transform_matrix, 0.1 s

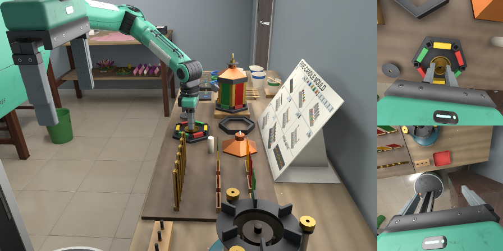R 404 -297 433, 0 0 -100, 0 -100 0, 110. L 513 371 54, 1 -1 -100, -9 -100 1, 27. Base. Camera 594 -660 575, -8 89 -45, 100 7 -3
right matrix: 1.000 0.000 -0.002 0.404 0.000 -1.000 0.000 -0.297 -0.002 0.000 -1.000 0.433; gripper: 0.110
left matrix: 0.996 -0.093 0.006 0.513 -0.093 -0.996 -0.008 0.371 0.007 0.008 -1.000 0.054; gripper: 0.027
base: 0.000 0.000 0.000

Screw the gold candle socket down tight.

right matrix: 1.000 0.000 -0.002 0.404 0.000 -1.000 0.000 -0.296 -0.002 0.000 -1.000 0.433
left matrix: 0.840 -0.542 0.009 0.512 -0.542 -0.841 -0.001 0.371 0.008 -0.004 -1.000 0.054; gripper: 0.000
